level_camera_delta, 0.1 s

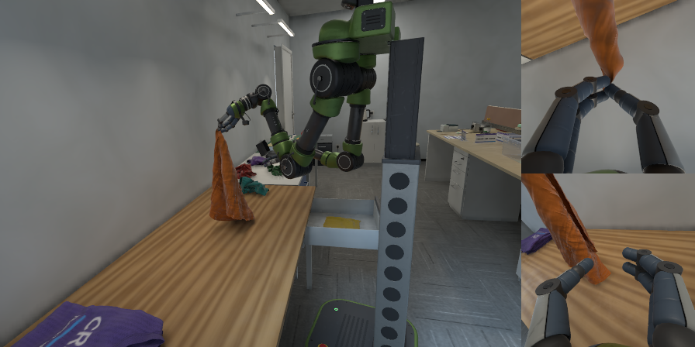R 13 370 1514, -91 30 -29, -25 17 95, 41, tips 0 -30 146, 12 28 147, -12 28 147. L -187 142 1300, -70 66 26, -54 -26 -80, 0, tips 0 3 145, 12 -6 146, -12 -4 146. Base. Camera 1411, -2 27 96, 100 6 0

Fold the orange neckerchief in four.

R488493473502491510500t500500500i500500500m500500500 L492465492500499504500t500478486i500517491m500517491 B500500500
